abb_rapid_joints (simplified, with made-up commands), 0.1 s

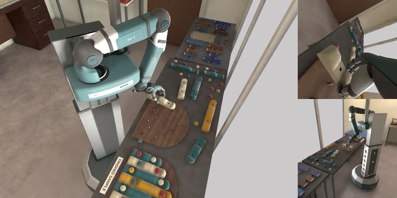R joints -91 72 130 -66 -37, 60 374 78, 35 22 -91, -50 87 2, 40, tips 14 19 124, 21 74 125, 4 75 125. Torso joints 864. Base. Camera 744 -103 997, -58 33 -74, 48 88 2
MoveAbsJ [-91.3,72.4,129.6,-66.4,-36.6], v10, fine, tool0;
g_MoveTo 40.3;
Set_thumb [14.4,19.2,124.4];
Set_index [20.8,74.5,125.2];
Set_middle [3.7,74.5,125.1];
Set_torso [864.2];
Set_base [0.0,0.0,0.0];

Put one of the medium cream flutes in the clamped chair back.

MoveAbsJ [-91.4,72.4,129.6,-66.4,-36.6], v80, fine, tool0;
g_MoveTo 25.8;
Set_thumb [15.9,37.6,121.1];
Set_index [20.3,61.7,122.4];
Set_middle [4.0,69.9,123.9];
Set_base [42.1,1.6,4.9];
